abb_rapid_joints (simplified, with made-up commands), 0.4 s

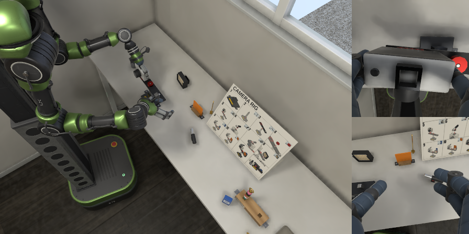R joints 23 -19 120 59 -88 43, 474 -220 1088, 75 14 -64, 18 -98 0, 69, tips 0 -44 146, 12 42 147, -12 42 147. L joints -3 -7 104 38 -80 99, 467 140 978, 16 2 -99, 18 -98 1, 107, tips 0 60 147, 12 -64 148, -12 -64 148. Torso joints 826. Base. Camera 257 -887 2124, 20 49 -85, 93 -38 0
T_ROB_R: MoveAbsJ [22.8,-18.8,120.4,59.3,-87.8,43.0], v10, fine, tool0;
T_ROB_R: g_MoveTo 69.4;
T_ROB_R: Set_thumb [0.0,-44.1,145.5];
T_ROB_R: Set_index [11.5,42.4,146.8];
T_ROB_R: Set_middle [-11.5,42.4,146.8];
T_ROB_L: MoveAbsJ [-2.9,-7.0,104.4,37.6,-79.9,99.1], v10, fine, tool0;
T_ROB_L: g_MoveTo 106.7;
T_ROB_L: Set_thumb [0.0,59.7,146.7];
T_ROB_L: Set_index [11.5,-64.1,147.5];
T_ROB_L: Set_middle [-11.5,-64.1,147.6];
Set_torso [825.8];
Set_base [0.0,0.0,0.0];

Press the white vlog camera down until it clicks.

T_ROB_R: g_MoveTo 69.6;
T_ROB_R: Set_thumb [0.0,-44.2,144.9];
T_ROB_R: Set_index [11.5,42.7,146.9];
T_ROB_R: Set_middle [-11.5,42.7,146.9];
T_ROB_L: MoveAbsJ [-2.9,-7.0,104.4,37.5,-79.9,99.1], v10, fine, tool0;
T_ROB_L: g_MoveTo 118.8;
T_ROB_L: Set_thumb [0.0,68.4,146.5];
T_ROB_L: Set_index [11.5,-67.4,147.4];
T_ROB_L: Set_middle [-11.5,-67.5,147.4];
Set_base [0.1,-0.1,0.0];
